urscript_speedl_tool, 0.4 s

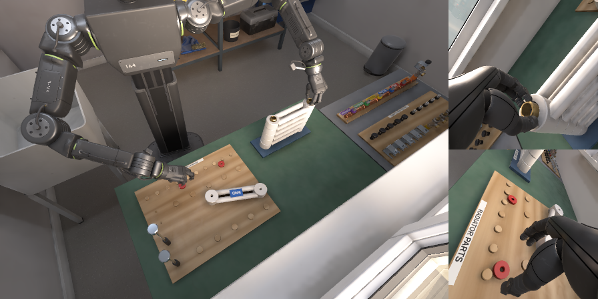R -156 790 369, 2 100 1, 98 -2 20, 65, tips 12 0 105, 20 78 105, 5 78 105, -8 33 56, -17 33 50. L 385 654 680, 10 99 4, -37 0 93, 20, tips 13 -21 105, 20 -54 105, 5 -54 105, -8 -36 47, -18 -36 42. Base. Camera 1642, 2 84 54, 100 -2 0

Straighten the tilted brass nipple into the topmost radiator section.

speedl(in_tool([0.000, 0.000, 0.000, 0.00, 0.00, 0.00]), a=5) # right
rq_move(47) # right
set_thumb([0.000, 0.000, 0.000]) # right
set_index([0.000, 0.000, 0.000]) # right
set_middle([0.000, 0.000, 0.000]) # right
set_ring([0.000, 0.000, 0.000]) # right
set_little([0.000, 0.000, 0.000]) # right
speedl(in_tool([-0.001, 0.001, -0.006, -0.01, -0.01, 0.00]), a=5) # left
rq_move(171) # left
set_thumb([0.000, 0.015, 0.002]) # left
set_index([0.001, -0.014, 0.002]) # left
set_middle([0.000, -0.013, 0.002]) # left
set_ring([0.000, 0.000, 0.000]) # left
set_little([0.000, 0.000, 0.000]) # left
set_base([0.000, 0.000, 0.000])
